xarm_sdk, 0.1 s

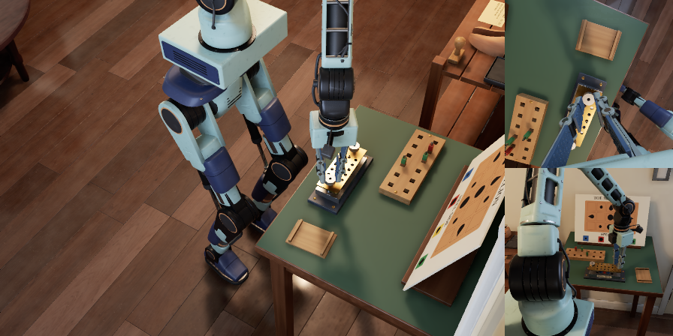R 445 -132 80, 0 0 -100, -75 -67 0, 23. Base. Camera 919 -888 1163, -45 47 -76, 77 63 -6
arm.set_servo_cartesian([444.8, -131.9, 79.6, 179.8, 0.0, -48.2])
arm.set_gripper_position(143)
base.move(0.0, 0.0, 0.0)

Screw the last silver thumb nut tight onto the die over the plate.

arm.set_servo_cartesian([449.1, -134.6, 79.6, 180.5, -0.7, -78.7])
arm.set_gripper_position(92)
base.move(-0.1, 0.0, 0.0)
